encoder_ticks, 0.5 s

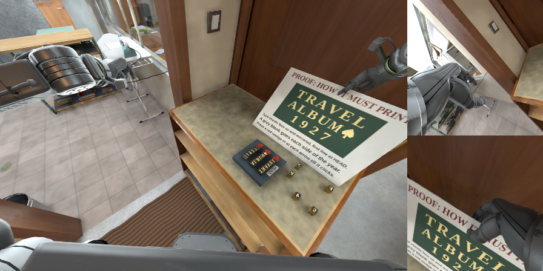R joints 116 68 -106 75 86 -69 61, 593 -477 265, 14 37 -92, 70 -70 -17, 21, tips 13 26 103, 17 57 104, 4 61 105, -11 60 102, -23 62 91. L joints 122 72 -108 126 48 -60 68, 544 261 309, 47 -1 -88, -88 0 -47, 18, tips 12 -17 104, 12 -61 106, 6 -36 63, -8 -34 56, -17 -33 50. Torso joints 731. Base. Camera 131 3 537, 65 3 -76, 5 -100 0
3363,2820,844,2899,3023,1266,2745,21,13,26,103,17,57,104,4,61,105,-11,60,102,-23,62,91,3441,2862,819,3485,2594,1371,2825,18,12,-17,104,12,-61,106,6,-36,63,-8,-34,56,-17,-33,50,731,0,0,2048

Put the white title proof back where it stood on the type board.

3362,2821,845,2900,3024,1266,2745,15,13,27,104,17,52,105,4,54,105,-11,54,102,-23,55,91,3441,2862,819,3485,2594,1371,2825,18,12,-17,104,12,-61,105,6,-36,63,-8,-34,56,-17,-33,50,731,0,0,2048
